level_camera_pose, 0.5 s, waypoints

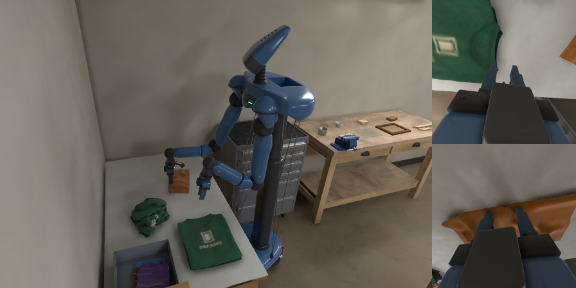R -287 1192 1638, 0 100 0, -9 0 100, 51. L -54 1043 1288, -19 98 -5, -25 0 97, 32. Base. Camera 1206, 1 48 88, 100 -3 0
R428798660500600500491500600051 L486761572481598495475500597032 B500500500

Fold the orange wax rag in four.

R428799660500600500491500600045
